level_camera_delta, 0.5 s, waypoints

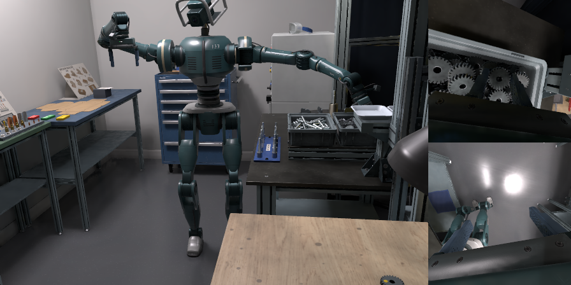R -437 183 1879, 0 100 0, -100 0 6, 110. L 684 461 1645, 39 87 -29, -20 -22 -95, 41. Base. Camera 1410, -1 30 95, 100 4 0

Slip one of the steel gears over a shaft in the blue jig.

R500500500 L452430499520499491491 B500500500
